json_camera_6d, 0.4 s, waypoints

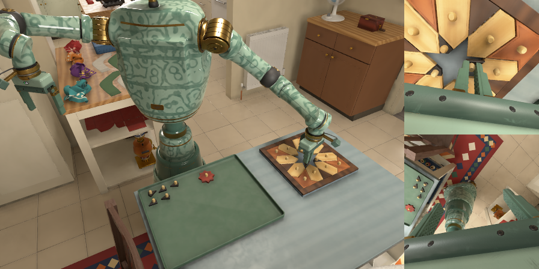R -515 -87 885, 4 78 63, -96 -13 23, 110. L 444 104 1131, 6 77 64, -77 44 -47, 11. Base. Camera 1670, -5 -77 -63
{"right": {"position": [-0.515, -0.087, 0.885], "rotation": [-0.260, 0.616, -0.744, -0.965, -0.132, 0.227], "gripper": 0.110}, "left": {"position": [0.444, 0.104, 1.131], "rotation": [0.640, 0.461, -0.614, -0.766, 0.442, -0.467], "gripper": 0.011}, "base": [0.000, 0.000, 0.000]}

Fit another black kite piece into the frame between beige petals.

{"right": {"position": [-0.515, -0.087, 0.885], "rotation": [-0.260, 0.616, -0.743, -0.965, -0.132, 0.228], "gripper": 0.110}, "left": {"position": [0.445, 0.116, 1.139], "rotation": [0.637, 0.461, -0.617, -0.768, 0.440, -0.465], "gripper": 0.000}, "base": [0.000, 0.000, 0.000]}
